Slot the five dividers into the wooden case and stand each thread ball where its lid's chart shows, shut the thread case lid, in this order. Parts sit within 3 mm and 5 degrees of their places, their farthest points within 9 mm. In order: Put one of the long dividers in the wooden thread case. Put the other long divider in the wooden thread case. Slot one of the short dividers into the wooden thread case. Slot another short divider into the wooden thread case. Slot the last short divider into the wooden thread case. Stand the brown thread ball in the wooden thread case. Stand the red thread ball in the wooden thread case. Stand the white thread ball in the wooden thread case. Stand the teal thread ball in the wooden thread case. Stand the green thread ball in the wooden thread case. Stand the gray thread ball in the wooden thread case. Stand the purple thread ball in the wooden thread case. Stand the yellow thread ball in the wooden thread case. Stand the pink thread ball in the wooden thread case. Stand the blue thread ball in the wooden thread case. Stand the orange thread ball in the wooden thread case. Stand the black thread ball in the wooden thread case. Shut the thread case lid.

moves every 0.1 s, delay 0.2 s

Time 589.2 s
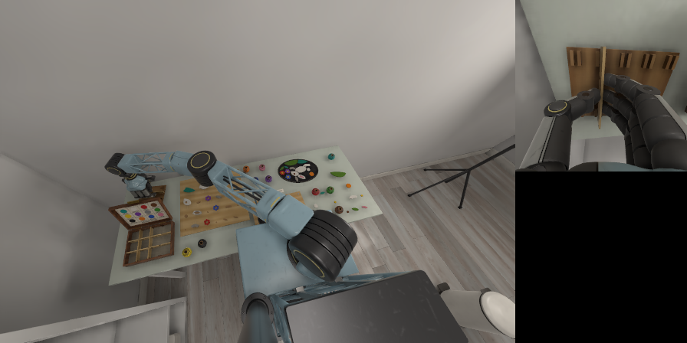C557 R335735365501600496511496401000t500489675i530510678m500510677r470510678e447645348 E488557

R507448493499508500500e511479519
R510445489499512499500
R512444485499514499500
R514446481499516500500e517475520
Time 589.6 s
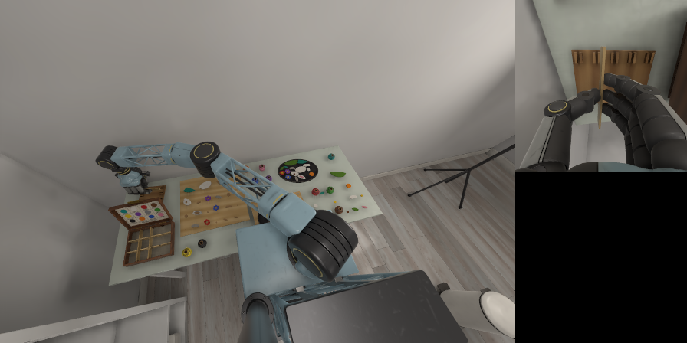C557 R336720363500600496505496400000t500489675i530510678m500510677r470510678e451639354 E488557

R516448477498517500500
R517452473498518499500
R518456467498519499500e515479513
R518462461498519499500e512484510
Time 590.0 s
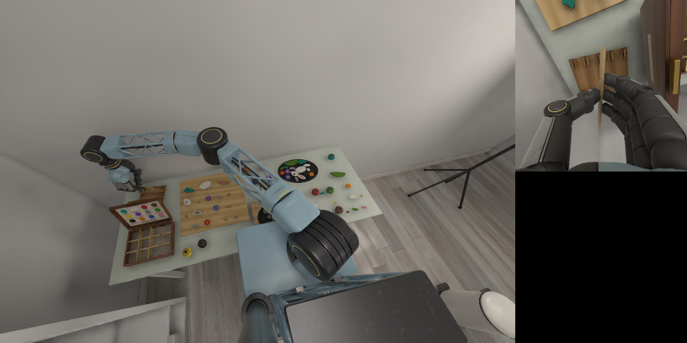C557 R341698356499600495483495402000t500489675i530510678m500510677r470510678e458628363 E488557

R519469458498520499500e510487508
R519477454498520499500e508489506
R519484451498520500500e506492505
R520494450498520500500e505496504
